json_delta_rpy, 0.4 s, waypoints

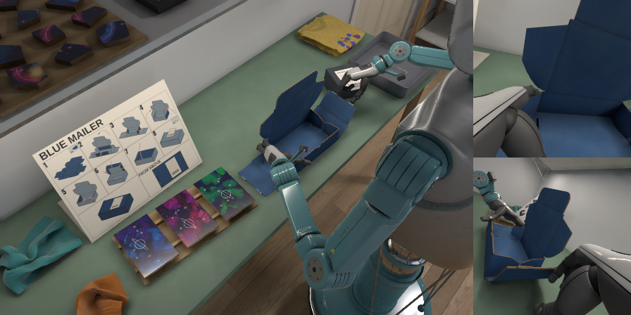R 430 -231 867, 3 41 -91, 70 64 31, 24, tips 15 20 125, 15 74 125, 7 44 74. L 438 74 826, 0 -82 -57, -99 -9 14, 96, tips 15 36 106, 22 -129 107, 4 -131 108. Base. Camera -34 823 1856, 43 -46 -77, -72 -69 1

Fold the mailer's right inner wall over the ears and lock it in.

{"right": {"position": {"x": 0.7, "y": 25.9, "z": -4.1}, "rotation": {"roll": -0.1, "pitch": 0.2, "yaw": 1.5}, "thumb": {"thumb_x": 0.1, "thumb_y": -0.2, "thumb_z": 0.0}, "index": {"index_x": 0.4, "index_y": -0.3, "index_z": 0.1}, "middle": {"middle_x": 0.1, "middle_y": 0.0, "middle_z": -0.2}}, "left": {"position": {"x": -0.9, "y": -0.6, "z": -9.5}, "rotation": {"roll": 0.2, "pitch": -1.0, "yaw": -0.1}, "thumb": {"thumb_x": -12.1, "thumb_y": -2.5, "thumb_z": 0.4}, "index": {"index_x": -0.6, "index_y": 1.3, "index_z": 1.7}, "middle": {"middle_x": 0.0, "middle_y": 0.9, "middle_z": -0.4}}, "base": {"forward": -0.3, "left": -0.1, "turn_left": 0.0}}
